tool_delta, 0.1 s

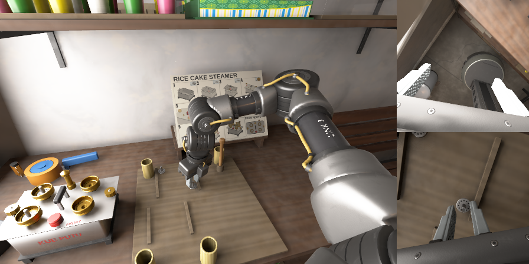R -20 500 473, -12 98 13, 74 0 67, 26. L -502 260 -57, 0 100 0, 76 0 65, 110. Base. Head -34 32. Camera 541, 0 53 85, 100 0 0

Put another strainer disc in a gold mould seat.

R499501500500500501474 L500500500 B500500500
